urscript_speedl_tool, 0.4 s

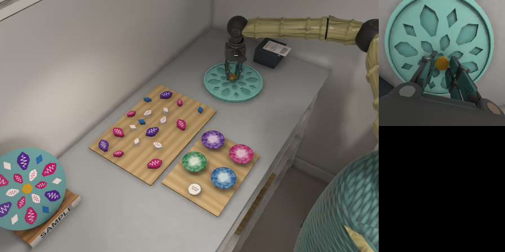R 191 970 1203, 0 100 -1, -100 0 -7, 29. Base. Camera 1823, 0 74 68, 100 0 0

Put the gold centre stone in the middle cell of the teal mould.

speedl(in_tool([-0.001, -0.009, 0.007, 0.00, 0.00, -0.03]), a=5)
rq_move(254)
set_base([0.000, 0.000, 0.000])
